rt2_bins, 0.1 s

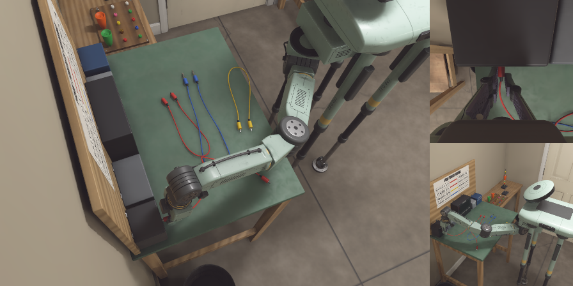R 821 345 60, 16 0 -99, 0 -100 0, 13. Base. Camera 858 616 1105, -21 -39 -90, -93 37 6

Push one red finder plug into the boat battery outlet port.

0 129 128 128 128 128 128 254 128 128 128
